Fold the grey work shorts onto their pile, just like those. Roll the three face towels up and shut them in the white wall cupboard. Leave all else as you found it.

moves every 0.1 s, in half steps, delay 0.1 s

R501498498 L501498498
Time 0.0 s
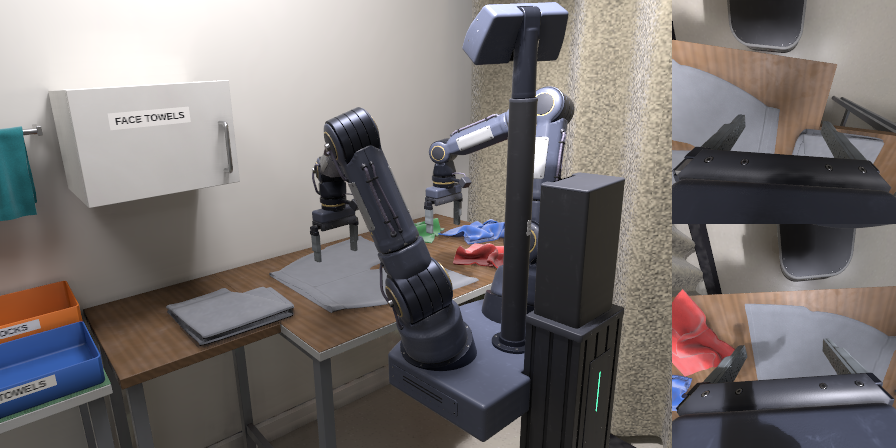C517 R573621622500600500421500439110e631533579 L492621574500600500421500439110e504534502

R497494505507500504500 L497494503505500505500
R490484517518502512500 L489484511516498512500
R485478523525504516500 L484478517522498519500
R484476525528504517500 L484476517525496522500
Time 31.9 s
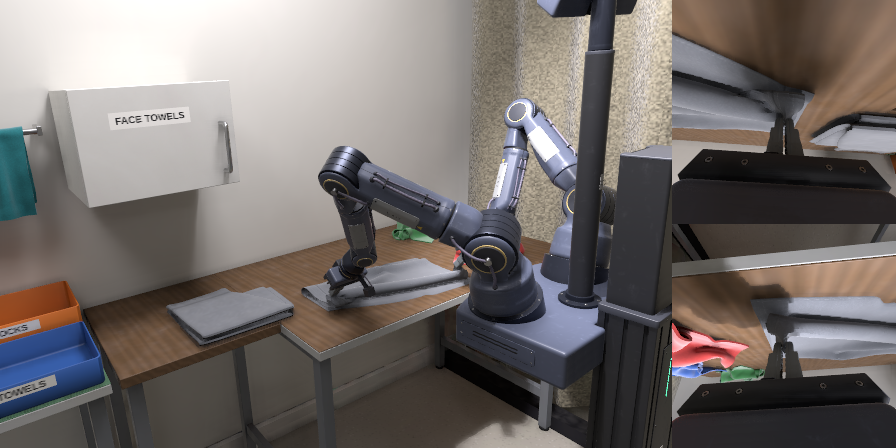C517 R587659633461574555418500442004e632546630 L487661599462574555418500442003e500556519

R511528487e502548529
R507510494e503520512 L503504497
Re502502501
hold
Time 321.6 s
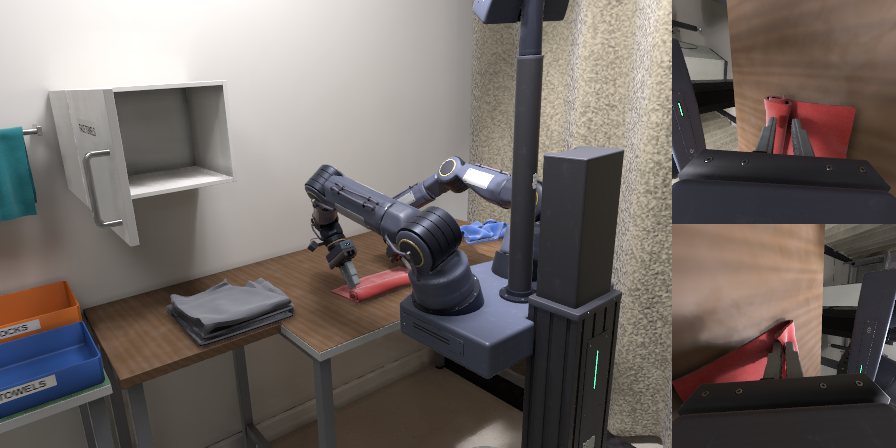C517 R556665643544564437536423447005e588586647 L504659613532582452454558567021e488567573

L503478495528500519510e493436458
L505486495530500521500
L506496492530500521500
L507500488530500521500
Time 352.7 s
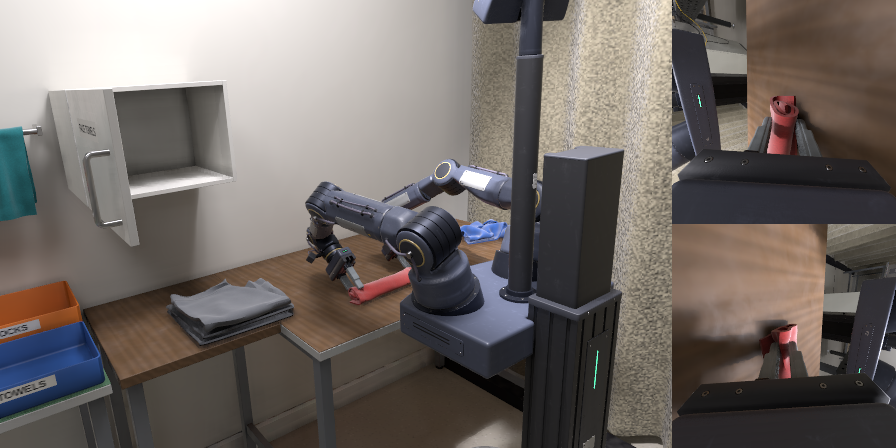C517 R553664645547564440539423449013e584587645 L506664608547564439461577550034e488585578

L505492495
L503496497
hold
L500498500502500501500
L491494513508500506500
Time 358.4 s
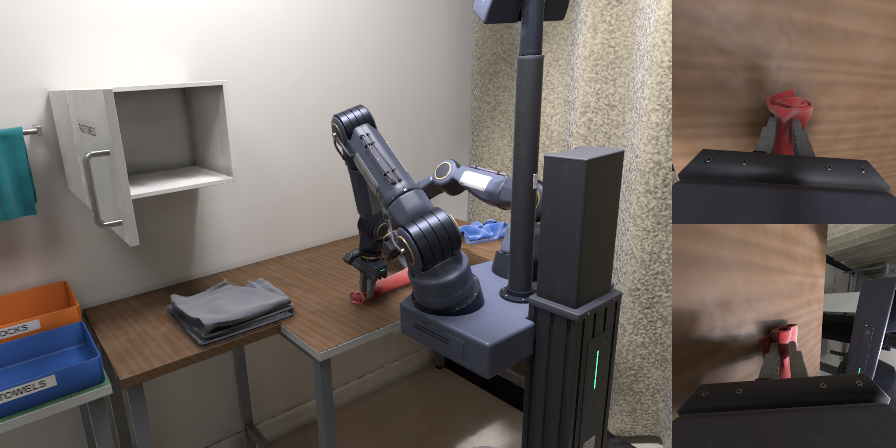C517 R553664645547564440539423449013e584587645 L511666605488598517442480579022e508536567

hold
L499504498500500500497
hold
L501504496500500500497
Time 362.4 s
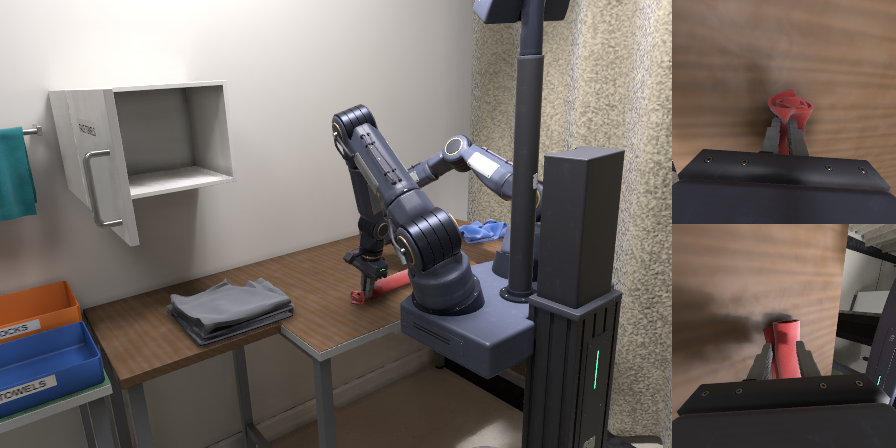C517 R551656649532586461553449432034e594565645 L512666605488598516442480579011e508536566

R501484489529500523500
R503494489529500521500
R508500485529500521500
R510502483527500522500
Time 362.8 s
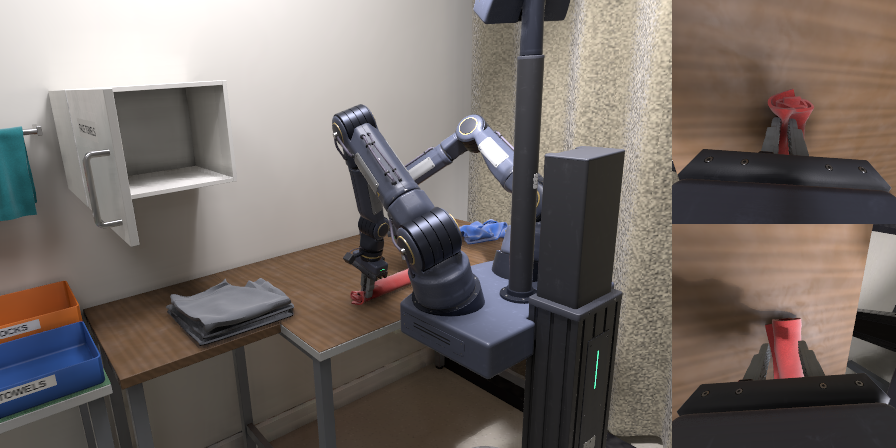C517 R551654646517596480559473424040e603551642 L512666605488598516442480579011e508536566

R513500478529500523500
R514500475529500521500
R517500472529500521500
R519502472526500520500
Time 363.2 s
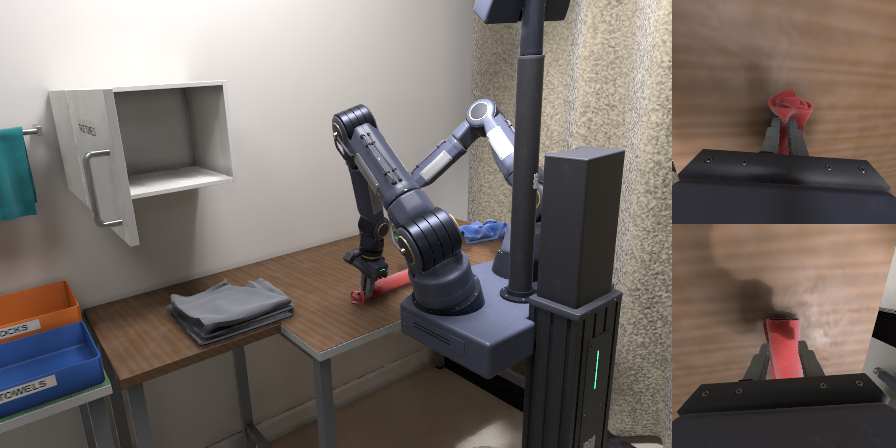C517 R554654642501600500562499421040e608540635 L512666605488598516442480579011e508536566

R513500478516500514500
hold
hold
hold
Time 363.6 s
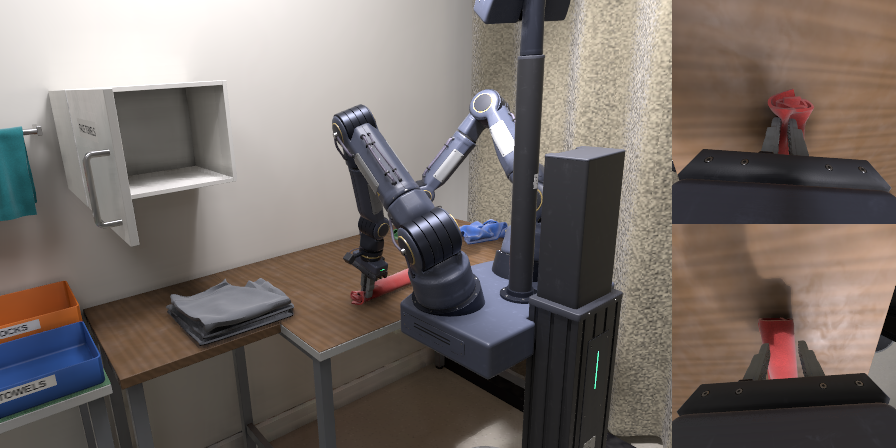C517 R556655639495600507561509421040e608535632 L512666605488598516442480579011e508536566

R499510496503500503500
R498522494508500508500
R498528494510500508500
R499528496508500506500
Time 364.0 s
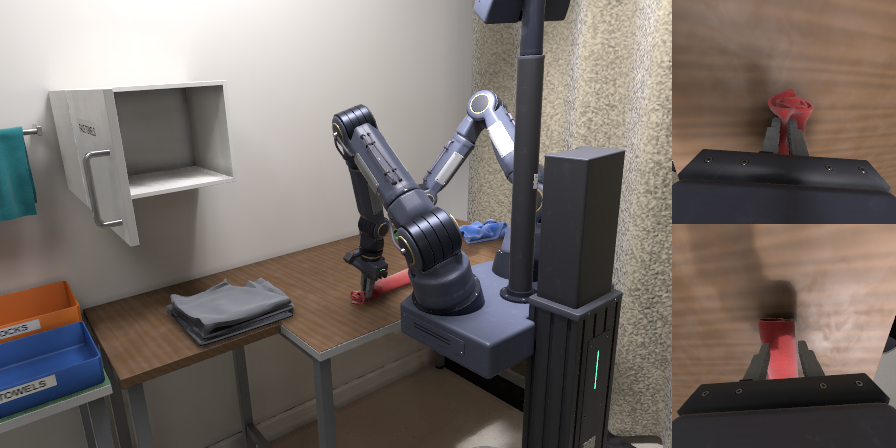C517 R556658639491599511561514422040e604535630 L512666605488598516442480579011e508536566

R499528498
R500528500502500501500
R498528501
R498528501
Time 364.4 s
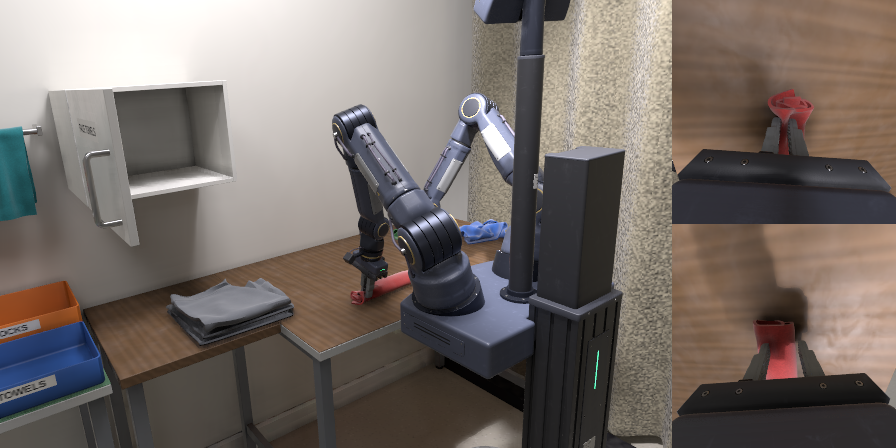C517 R555664639489599513561517422040e598538630 L512666605488598516442480579011e508536566

R500518500
R502508499500500500497
hold
hold
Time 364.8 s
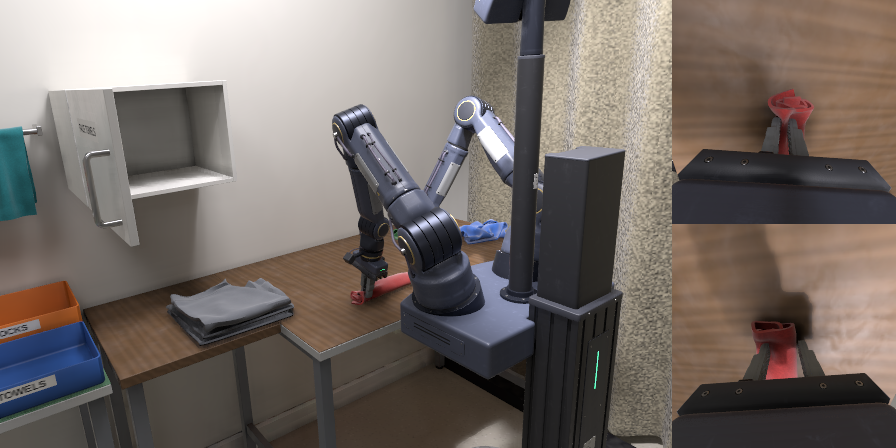C517 R555666639489598514561518423040e597539630 L512666605488598516442480579011e508536566

R504504499500500500500
R504504499500500500497
hold
R505502496499502498497
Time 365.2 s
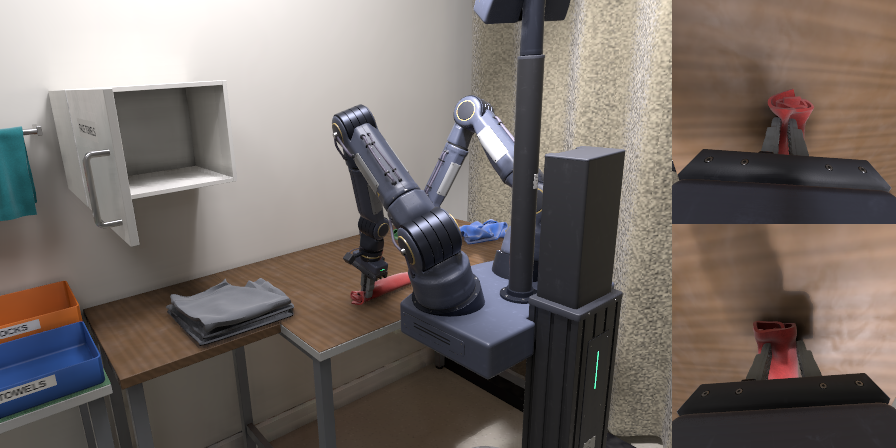C517 R555666639488598514561519423035e596538630 L512666605488598516442480579011e508536566

R505502496502502499500
R505502496502500499497
hold
R503502497499500498497
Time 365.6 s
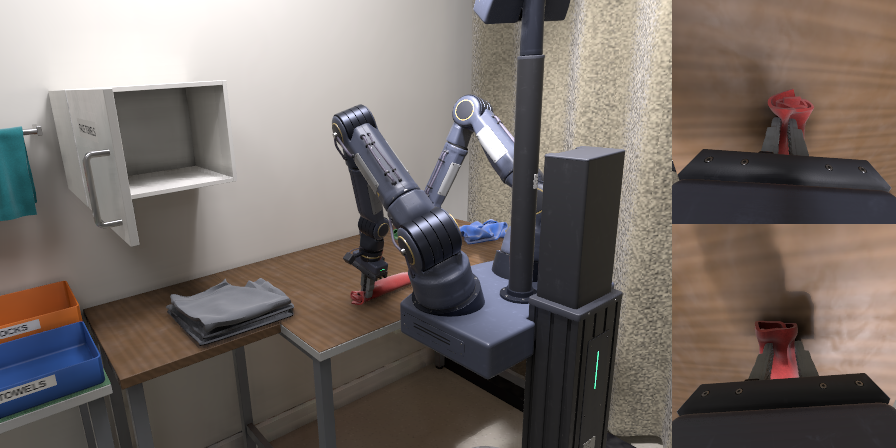C517 R555666639487598516560520423030e595537628 L512666605488598516442480579011e508536566

hold
R503502497500500500497
hold
R503502497499500498497
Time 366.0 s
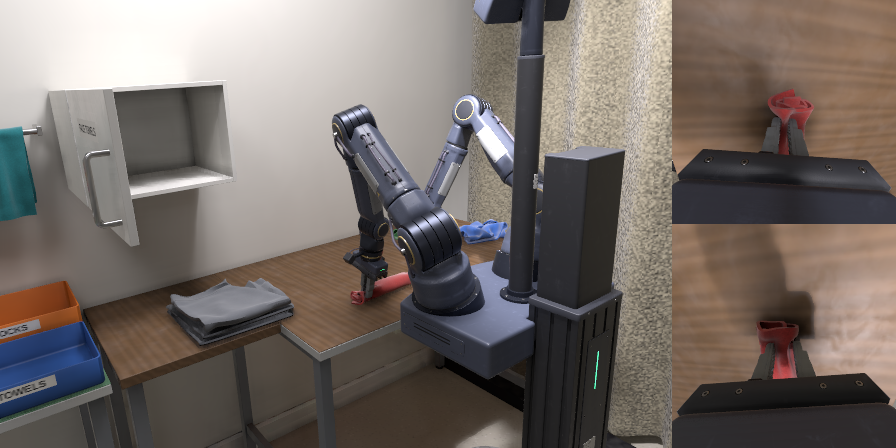C517 R555666639487598516560521423025e595537628 L512666605488598516442480579011e508536566

hold
R504504499498500499497
hold
R503504497500502500497
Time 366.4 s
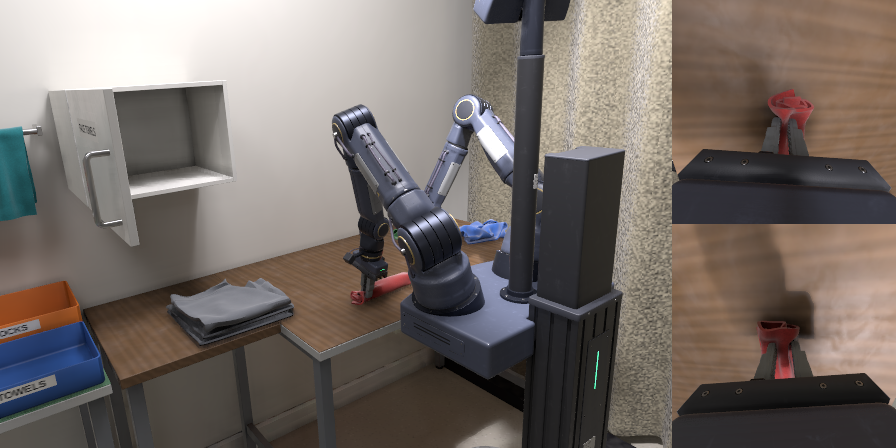C517 R555666639487598515561520423021e596537628 L512665605488598516442480579011e508536566

hold
R503504497499500498497
hold
R504504499499500498497
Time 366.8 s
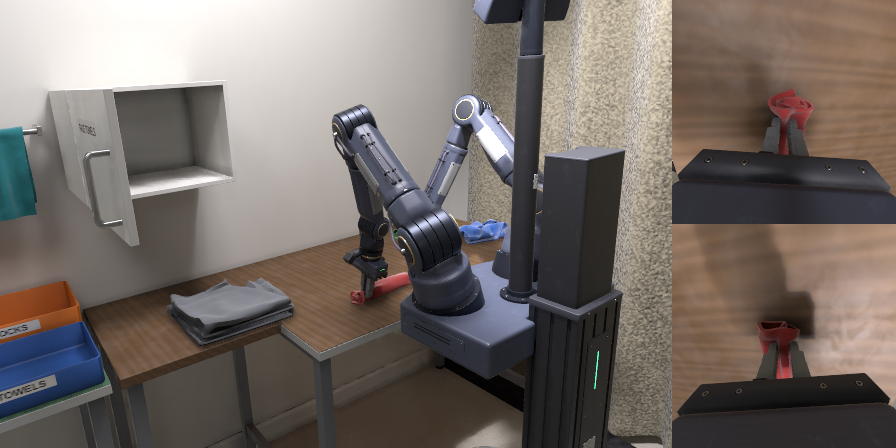C517 R555666639487598516560520423017e595537628 L512666605488598516442480579011e508536566

hold
R503504497499500498497
R504504499498500499500 L499506496498500499500
R505500496489500491497 L498504494490498492500
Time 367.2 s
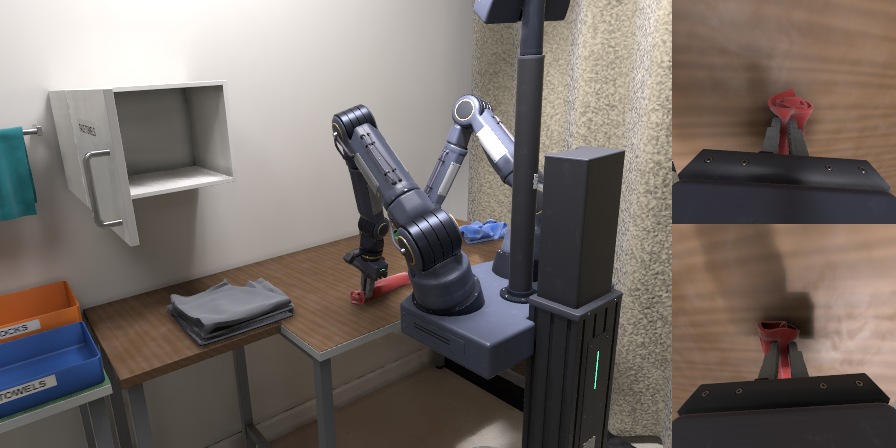C517 R555666639488598516560520423014e595537628 L512666605488598516442481579011e507536566

R509498494478500481500 L500500492479496485500
R511496493471500477497 L501498489471496479500
R512494491469500477500 L503496489469496477500
R511494489469500477497 L505494486469498477497
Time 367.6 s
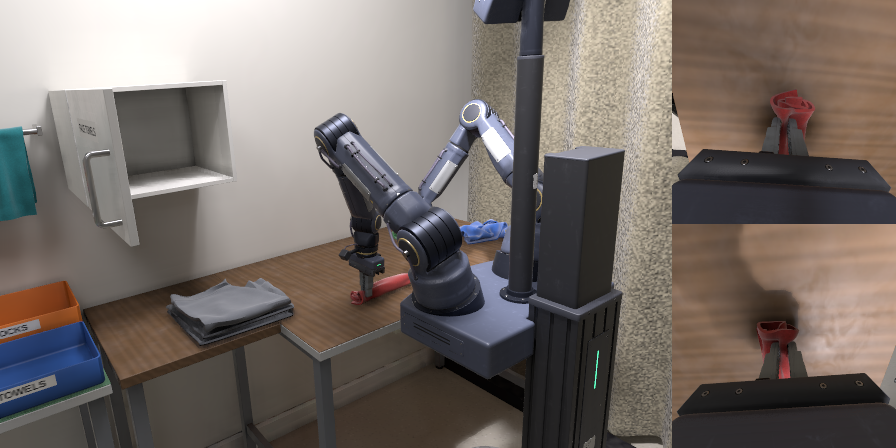C517 R556665638501600499561499421012e603544637 L512665604501600499439501579011e494543561

R510492491469500477500 L505494488471498477500
R509492494471500477500 L503492489471500477500
R507490494471500477500 L502490491469500477500
R505490495471500477497 L500490494469500477500
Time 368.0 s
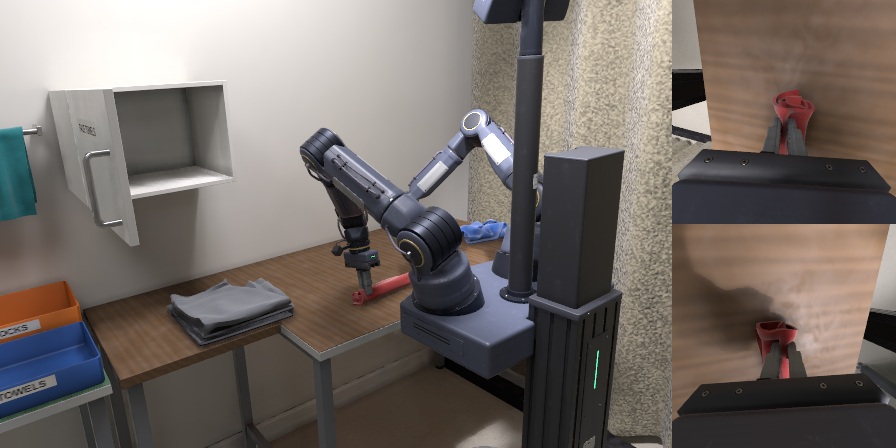C517 R557663637516596479559474424010e603552643 L513663603516597480440526576009e487551562

R506488498469500477500 L501490496469500477500
R504488499469500477500 L499490496471500477500
R504488499469500477500 L499488496471500477500
R502490499471500477500 L498490499471502477500
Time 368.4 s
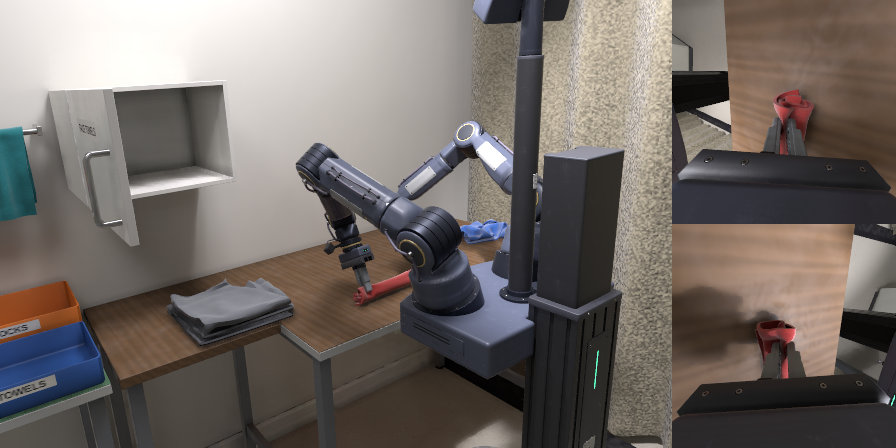C517 R557661637531586460553449432009e599561646 L513661603531587461447550568008e484561566

R501492502471500479500 L496492501471502479500
R498496507473500478500 L493496504471500479500
R495498512473500478500 L492500508472500481500
R492502515474500480500 L489504511474500480500
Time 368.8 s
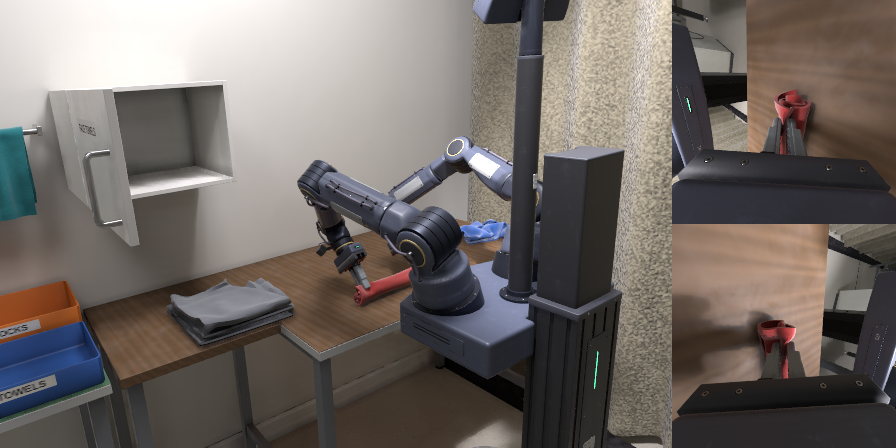C517 R556660639542572445543430443008e591574647 L511660605543572445456570557008e485573572

R492504515476498482500 L487506514476500482500
R490508517484498488500 L487508514484500488500
R490510517 L487508514
R490512517502500501500 L487510514503502503500
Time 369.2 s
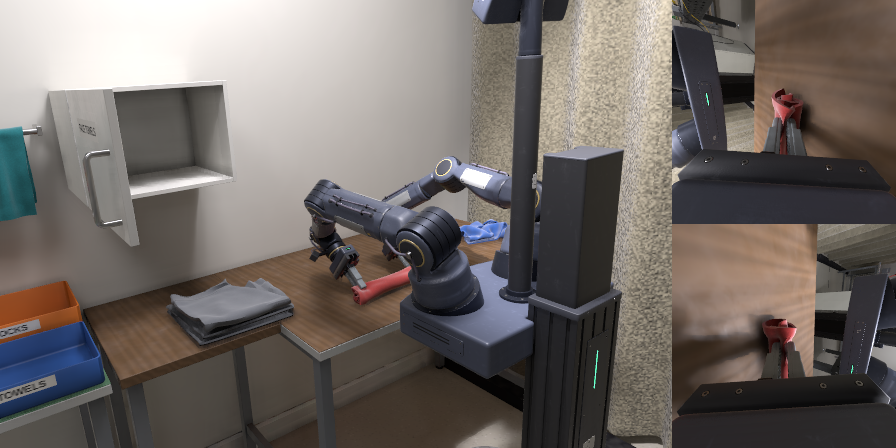C517 R553662642548561437537421452008e584587645 L509662608549561438463579548008e488585578

R490512515507500504500 L488512516506502507500
R494508510 L491508511505500505500
R499502504
hold
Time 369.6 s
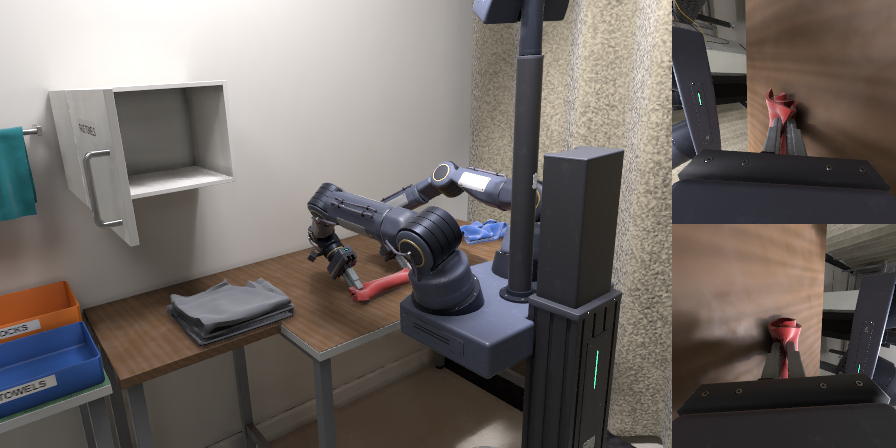C517 R551664644547563439538423450008e582589644 L507664611547564440461577551008e489586579

hold
hold
L499500498500500500522
hold
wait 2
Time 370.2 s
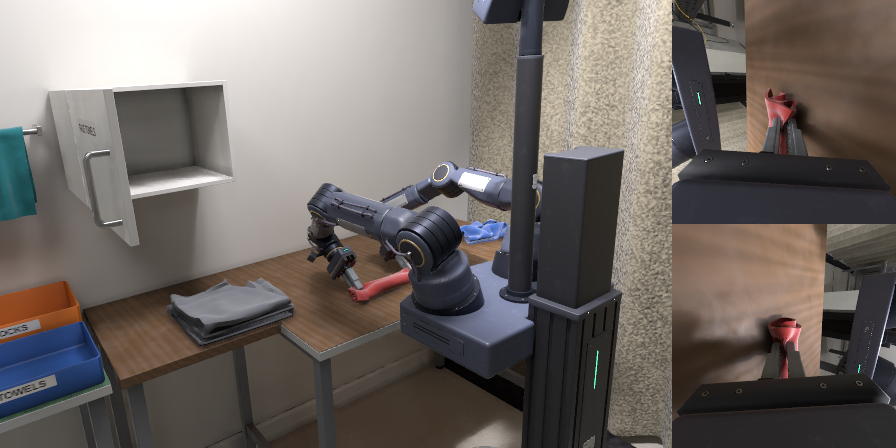C517 R551664645547563439538423450008e582589644 L507664611548564440461577550024e489587579

hold
hold
L503498497
L505494495
L506488492
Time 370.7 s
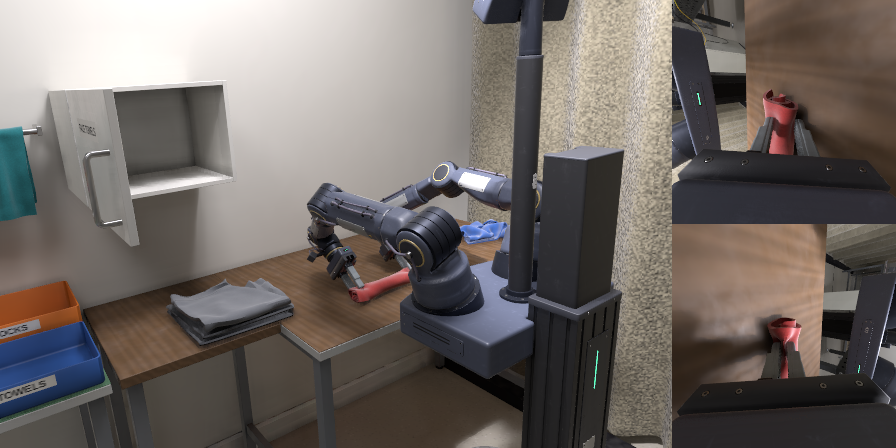C517 R551664645547563439539423450008e582588644 L507664610548564440461577551030e489586579

L504490493
hold
hold
L501498502501500502500
L491494513506500507500
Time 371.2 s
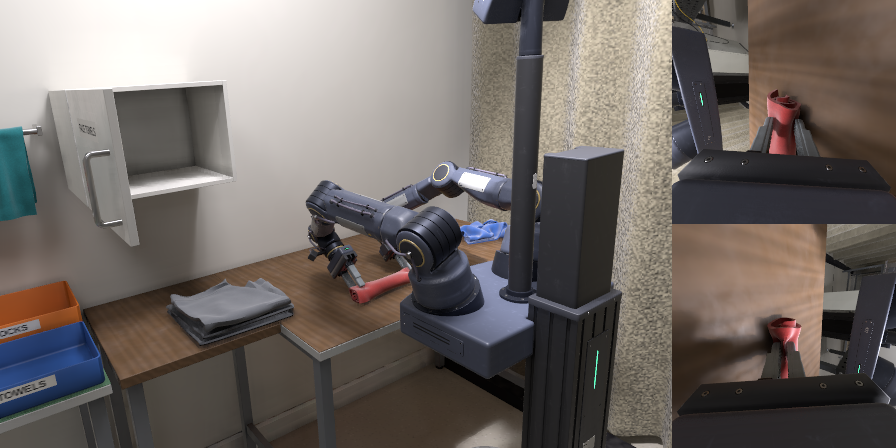C517 R551664645547564439539423450008e582588644 L507663610548564440461577551030e489585578

L483490523513500511500
L485484523519500516500
L493482514521500517500
L503476510524500518500
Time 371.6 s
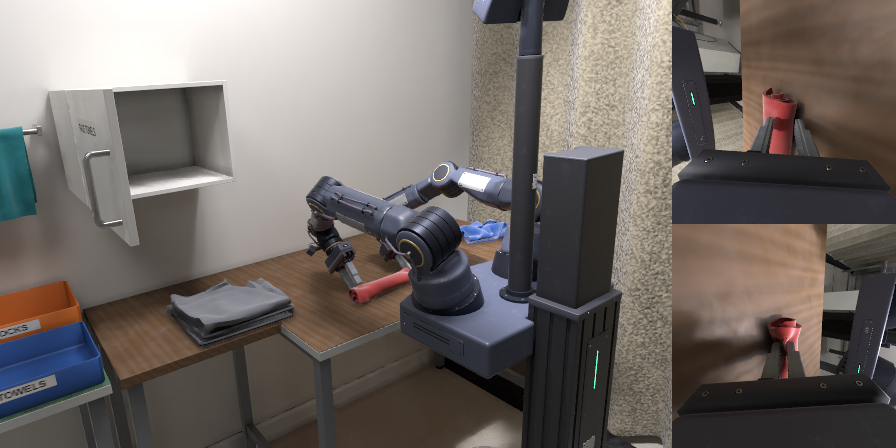C517 R551664645547563439539423450008e582588644 L505661614542573446455568558030e488577577

L510470508526500520500
L521468507528500519500
L522472506528500519534e500434469
L522484506526500520500
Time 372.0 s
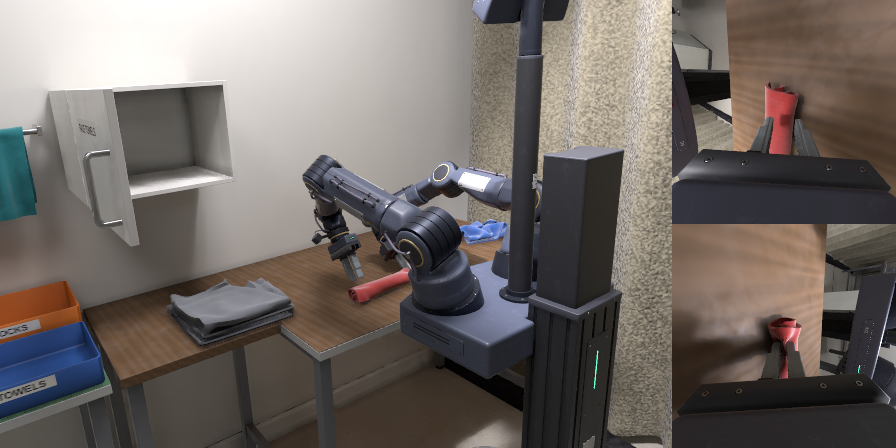C517 R551664645547563439539423450008e582589644 L507655616530587461446549569030e488562570

L520492505527500522500
L521498501527500522500
L520500497526500520500
L521500494526500520500
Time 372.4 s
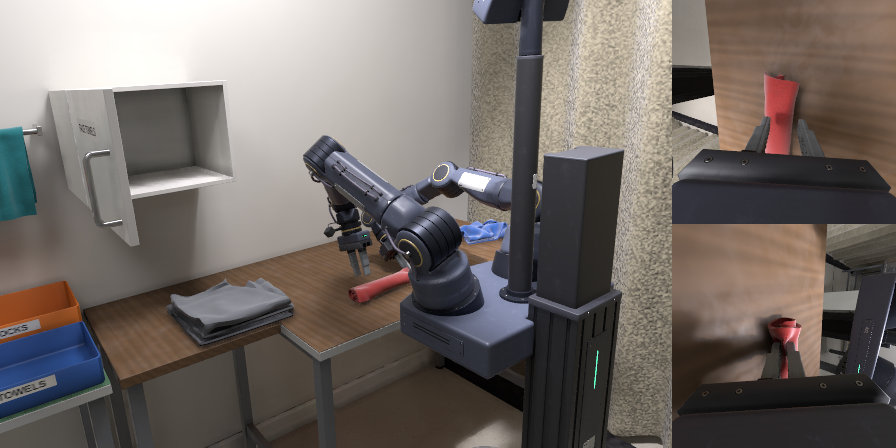C517 R551664645547563439539423450008e582589644 L511654616516596479440526576053e491550565

L523500494526500520500
L526500491529500521500
L526502489526500520500
L518500491516500512500
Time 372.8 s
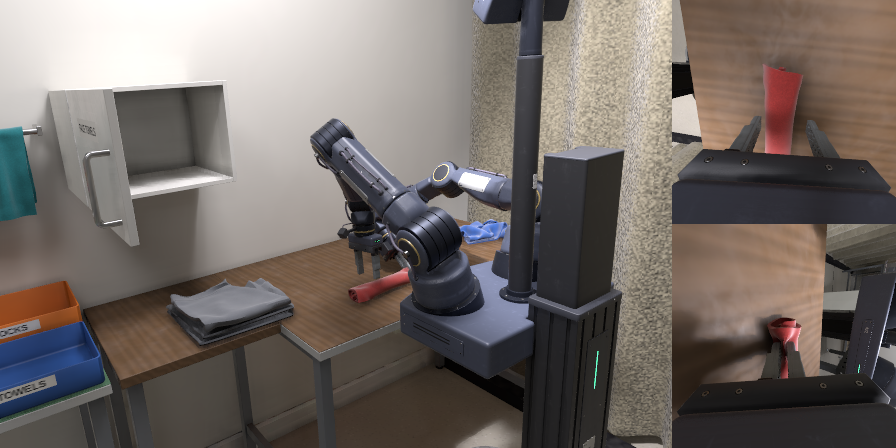C517 R551664645547563439539423450008e582589644 L516655615501600498438502579064e498540563

hold
hold
hold
hold
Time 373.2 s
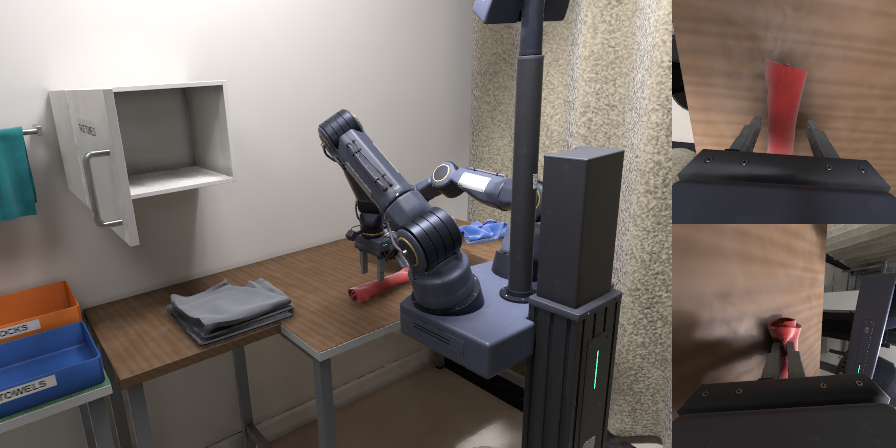C517 R551664645547563439539423450008e582589644 L517655615498600502438497579064e500539563

L501510498502502499500
L499522498
L500530500
L500530500
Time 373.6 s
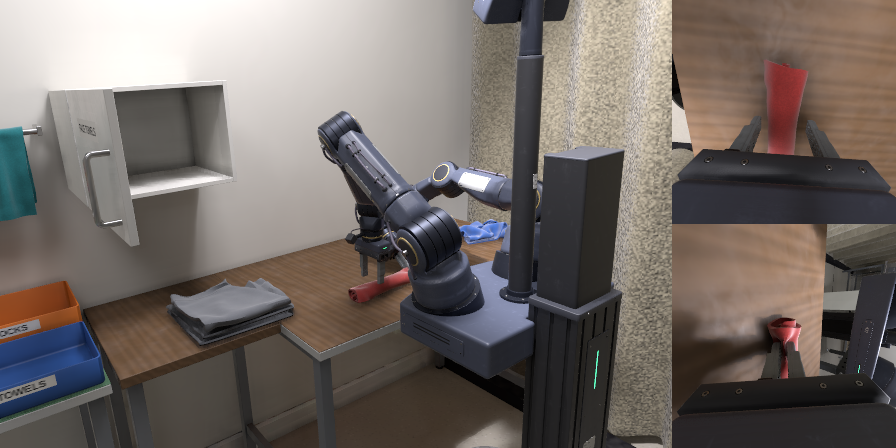C517 R551664645547564439539423450008e582589644 L517659615498600503439496579064e499541565

L502528499
L501528498
L502528499
L499526498500500500497
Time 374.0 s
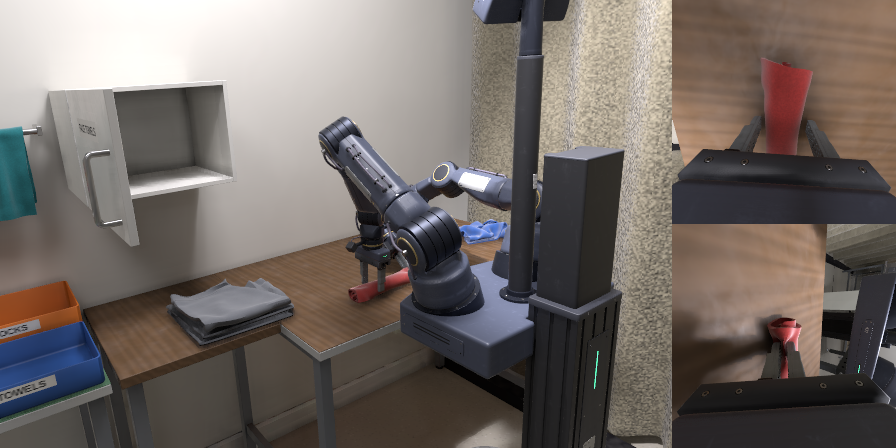C517 R551664645547564439539423450008e582589644 L517665615498600503439496579064e500544568

hold
hold
L502496499
L502496499500500500497
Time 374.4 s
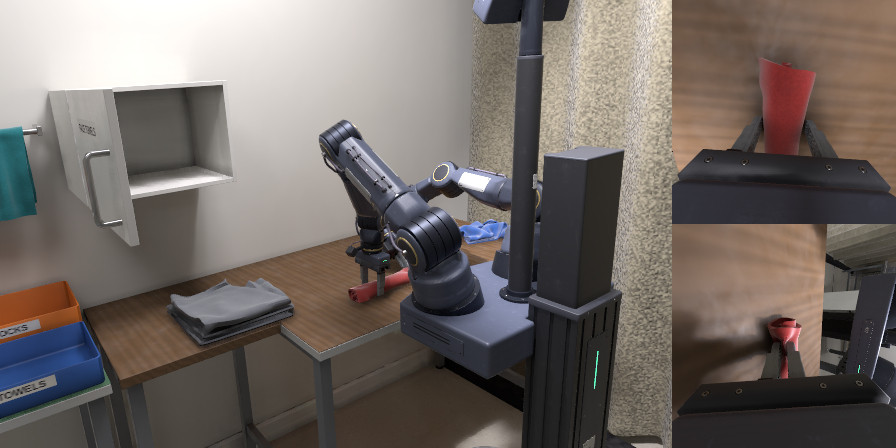C517 R551664645547564439539423450008e582589644 L517667615498600503439496579061e500545569

L502496499
L501496498500500500497
L501496498
L501496498500500500497
